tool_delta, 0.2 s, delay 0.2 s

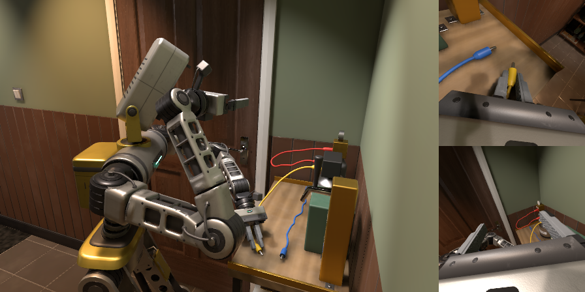R 19 134 794, 56 7 82, 82 4 -57, 110. L 125 604 785, 23 61 -76, -96 0 -29, 17. Base. Camera 621, 0 32 95, 100 0 0

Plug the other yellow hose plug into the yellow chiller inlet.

R500500500 L512480468512500491484 B500500500
